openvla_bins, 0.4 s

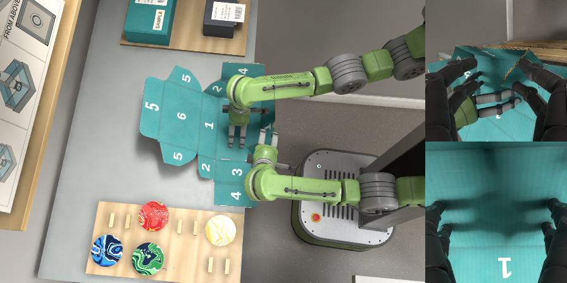R 82 -58 1374, -1 34 94, -7 94 -34, 126, tips 18 -75 146, 18 75 146, -18 75 146, -18 -75 146. L 163 11 1261, 15 -40 91, -17 89 42, 53, tips 18 36 147, 18 -33 147, -18 -33 147, -18 32 146. Base. Camera 1287, 0 -34 -94

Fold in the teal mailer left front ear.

128 128 128 128 128 128 240 129 129 128 128 128 129 128 128 128 128 128 128 130 127 128 130 131 136 93 128 126 128 128 128 128 128 128 128 128 128 128 128 128 128
